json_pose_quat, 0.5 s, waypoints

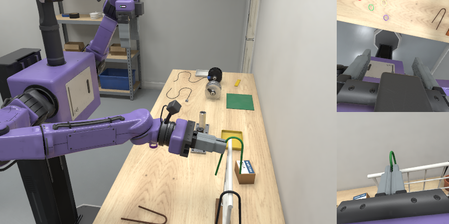R 661 -331 265, 99 -1 -17, -1 -100 0, 4. L 356 -46 449, 0 0 -100, 0 -100 0, 94. Camera 641 -932 670, -16 87 -47, 98 18 -1
{"right": {"position": [0.661, -0.331, 0.265], "rotation": [0.002, 0.764, -0.003, 0.646], "gripper": 0.004}, "left": {"position": [0.356, -0.046, 0.449], "rotation": [0.000, 1.000, 0.000, 0.000], "gripper": 0.094}}

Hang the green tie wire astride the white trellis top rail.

{"right": {"position": [0.656, -0.330, 0.222], "rotation": [0.001, 0.750, -0.004, 0.662], "gripper": 0.000}, "left": {"position": [0.355, -0.046, 0.449]}}
